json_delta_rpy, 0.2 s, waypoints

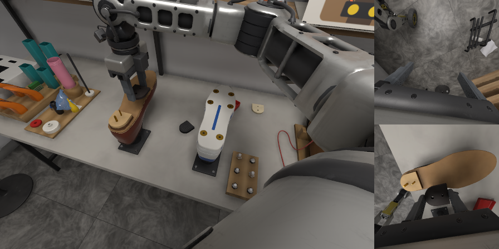R 514 -121 990, 0 1 -100, 63 -78 -1, 56. L 199 538 918, 0 0 -100, 0 100 0, 110. Base. Head -32 50. Camera 106 -40 1305, 54 -33 -77, -52 -85 0

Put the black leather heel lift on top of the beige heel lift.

{"right": {"position": {"x": 5.7, "y": 3.8, "z": -9.9}, "rotation": {"roll": -0.5, "pitch": 0.2, "yaw": 1.7}, "grip": 0.42}, "left": {"position": {"x": -0.2, "y": -0.2, "z": 0.2}}, "base": {"forward": -0.3, "left": 0.0, "turn_left": 0.0}, "head": {"pan": 0.1, "tilt": 0.0}}
